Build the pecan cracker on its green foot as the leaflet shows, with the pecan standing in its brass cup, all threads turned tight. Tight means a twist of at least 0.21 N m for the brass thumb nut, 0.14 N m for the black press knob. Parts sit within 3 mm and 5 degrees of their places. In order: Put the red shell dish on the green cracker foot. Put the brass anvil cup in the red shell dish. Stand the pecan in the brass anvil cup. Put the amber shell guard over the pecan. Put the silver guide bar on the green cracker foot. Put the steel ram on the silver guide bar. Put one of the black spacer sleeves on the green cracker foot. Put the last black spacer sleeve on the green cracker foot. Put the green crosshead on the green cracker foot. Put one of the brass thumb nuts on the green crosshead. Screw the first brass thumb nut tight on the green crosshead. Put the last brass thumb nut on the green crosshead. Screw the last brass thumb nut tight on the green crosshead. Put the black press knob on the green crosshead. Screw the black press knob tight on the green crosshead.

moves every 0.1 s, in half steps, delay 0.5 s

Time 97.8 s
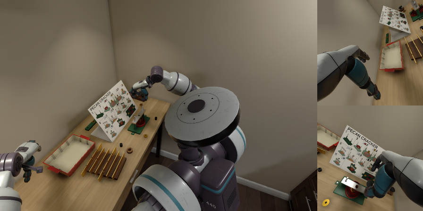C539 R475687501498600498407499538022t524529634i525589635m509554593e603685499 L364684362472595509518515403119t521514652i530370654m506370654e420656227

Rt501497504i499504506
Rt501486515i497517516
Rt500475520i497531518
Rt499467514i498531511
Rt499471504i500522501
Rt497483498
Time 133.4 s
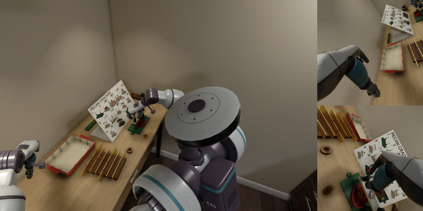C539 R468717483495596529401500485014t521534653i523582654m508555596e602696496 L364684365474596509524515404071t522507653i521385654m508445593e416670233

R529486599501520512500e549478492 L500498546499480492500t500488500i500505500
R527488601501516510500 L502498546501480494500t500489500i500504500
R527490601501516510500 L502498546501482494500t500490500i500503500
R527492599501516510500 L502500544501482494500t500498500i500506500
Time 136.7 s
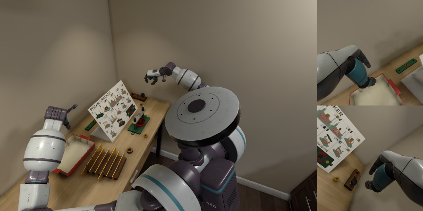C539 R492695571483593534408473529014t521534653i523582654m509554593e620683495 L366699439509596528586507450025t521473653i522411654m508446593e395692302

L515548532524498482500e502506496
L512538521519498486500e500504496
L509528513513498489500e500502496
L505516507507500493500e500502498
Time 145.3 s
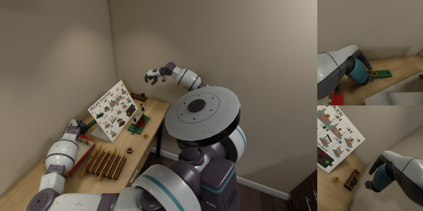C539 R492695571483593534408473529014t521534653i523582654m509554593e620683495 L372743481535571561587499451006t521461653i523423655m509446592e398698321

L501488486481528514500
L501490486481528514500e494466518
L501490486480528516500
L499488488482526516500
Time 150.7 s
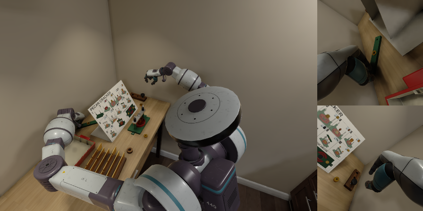C539 R492695571483593534408473529014t521534653i523582654m509554593e620683495 L357745480464593505472494404007t521461653i523421655m509446593e398678347

L540506526495504489500
L527514517497502494500i500501500
L513520507
L504524500500500498500
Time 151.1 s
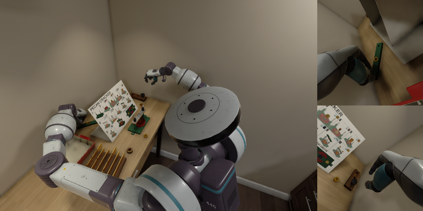C539 R492695571483593534408473529014t521534653i523582654m509554593e620683495 L364740484469595504469494405008t521461653i523420655m509446593e399675350

L500518500
hold
hold
hold
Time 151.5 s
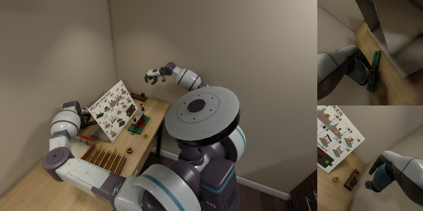C539 R492695572483593534408473529014t521534653i523582654m509554593e620683495 L372742489476597502466493406007t521461653i523422655m509446593e402676357

L499506494i500498500
L495506486
L490504473
L487506463
L484506456e483496462
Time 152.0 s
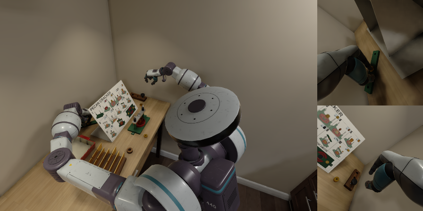C539 R492695571483593534408473529014t521534653i523582654m509554593e620683495 L372744489477597502466494406006t521461653i524424655m509446593e402678357

L480508456i500505499
L480508456i501508499
L482508456i501509499
L484508458i501510498
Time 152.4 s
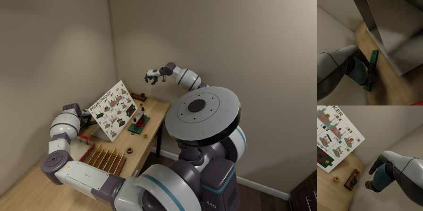C539 R492695572483593534408473529014t521534653i523582654m509554593e620683495 L371744486477597503466494406009t521461653i523419655m509446593e401678354

L485508464i501510498
L490508477i501509498
Li501508498
L496506496i501507498
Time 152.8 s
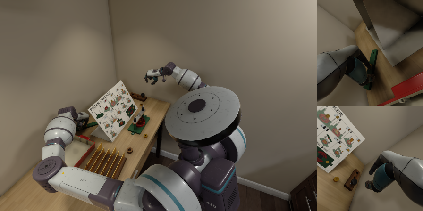C539 R492695572483593534408473529014t521534653i523582654m509554593e620683495 L368744478477597503466495406009t521461653i523417656m509446593e398678346

hold
Li500504499
L498494498i500502500
L500478500
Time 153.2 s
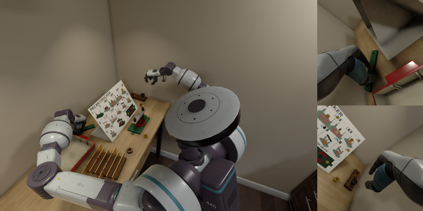C539 R492695571483593534408473529014t521534653i523582654m509554593e620683495 L366744472477597503466495406006t521461653i523423655m509446593e396679340

L502460504498496498500i500501500e496472504
L503452510498488496500i500498500
L505454513499484494500i499496501
L505462513499482494500
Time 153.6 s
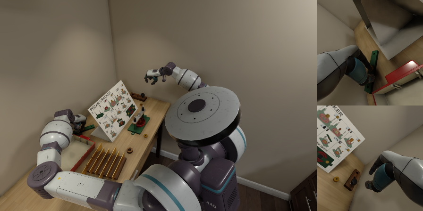C539 R492695572483593534408473529014t521534653i523582654m509554593e620683495 L366745472477597502466494406005t521461653i524426654m509446593e396679340

L503474510498486496500
L501488506498494498500i500499500
Li500499500
hold
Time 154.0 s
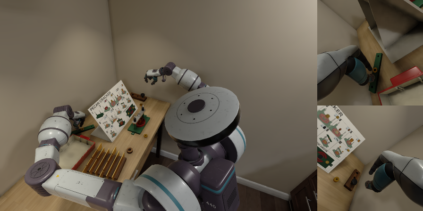C539 R492695571483593534408473529014t521534653i523582654m509554593e620683495 L366736473479598500472494404005t521461653i524426654m509446593e395674340

hold
Lt500502501i500497501
Lt499512503i498484503
Lt500527503i498466502
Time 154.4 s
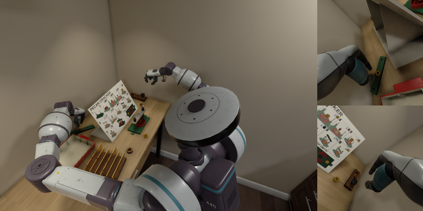C539 R492695572483593534408473529014t521534653i523582654m509554593e620683495 L367732475482598497479493402006t521461653i524423655m509446593e395671342

Lt500542500i498462499
Lt501540496i500465495
Li500479495
Lt500513497
Lt500505499
hold
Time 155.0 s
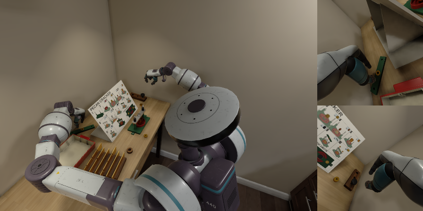C539 R492695572483593534408473529014t521534653i523582654m509554593e620683495 L367732475482598497479493403026t521473656i522406658m509446593e395671342

Lt500491502i500510502
Lt500488502i500513502
Lt500489501i500515501
Lt500491500i500512500
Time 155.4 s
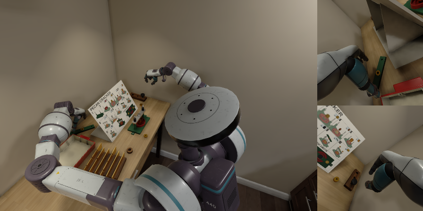C539 R492695571483593534408473529014t521534653i523582654m509554593e620683495 L367732475482598497479493403083t521512652i521372653m509446593e395671342

Lt500491499i500510500
Lt500490500i500510497
Lt500490500i501511491
Lt500491495i502510485
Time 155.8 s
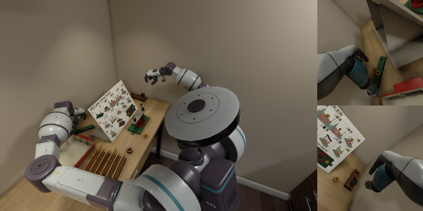C539 R492695572483593534408473529014t521534653i523582654m509554593e620683495 L367732475482598497479493403073t521506654i521379654m509446593e395671342

Lt501490488i503509484
Lt502491485i502508490
Lt502494487i501504495
Lt501495490i500503499
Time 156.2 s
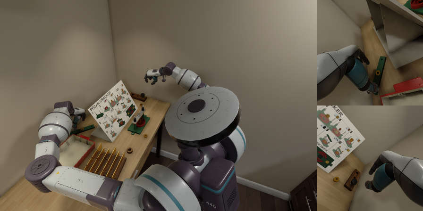C539 R492695572483593534408473529014t521534653i523582654m509554593e620683495 L367732475482598497479493403054t522494653i522394654m509446593e395671342

Lt500495495
Lt500496497i500501500
Lt500497499
Lt500497499
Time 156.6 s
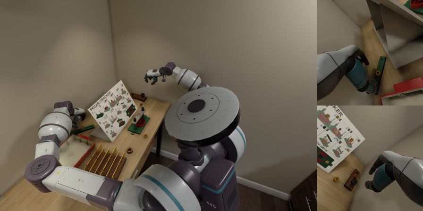C539 R492695572483593534408473529014t521534653i523582654m509554593e620683495 L367732475482598497479493403034t523481643i525408636m509446593e395671342

Lt500499499i500503499m500500499
Lt500499500i500501500m500499500
L500504500502494496500i500499500
L498512500503486492500i500499501m500500501
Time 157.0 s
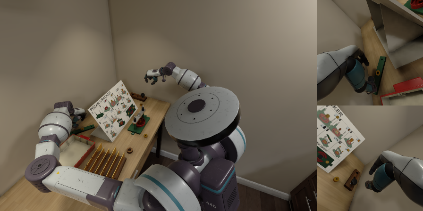C539 R492695572483593534408473529014t521534653i523582654m509554593e620683495 L367732475482598497479493403026t524475634i525411635m509446593e395671342

L498520502505478488500i500499500
L498524504507474487500
L496528504507472485500e499510490
L496526504507472485500e499508490
L498524502507470485500e499516488
